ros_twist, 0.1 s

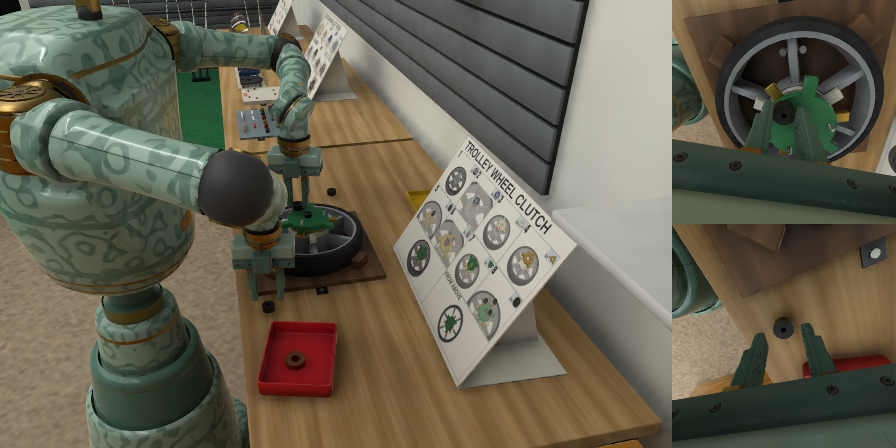R 317 -89 32, -1 0 -100, 100 9 -1, 38. L 350 149 104, 0 0 -100, 100 -10 0, 23. Base. Camera 504 -908 679, -6 86 -51, 100 6 -1

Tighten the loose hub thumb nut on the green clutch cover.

right_twist: {linear: {x: 0.000, y: 0.000, z: 0.000}, angular: {x: 0.00, y: 0.00, z: 0.00}}
right_gripper: {position: 0.038}
left_twist: {linear: {x: -0.001, y: 0.000, z: 0.000}, angular: {x: 0.03, y: -0.09, z: -2.15}}
left_gripper: {position: 0.000}
cmd_vel: {linear: {x: 0.000, y: 0.000}, angular: {z: 0.00}}
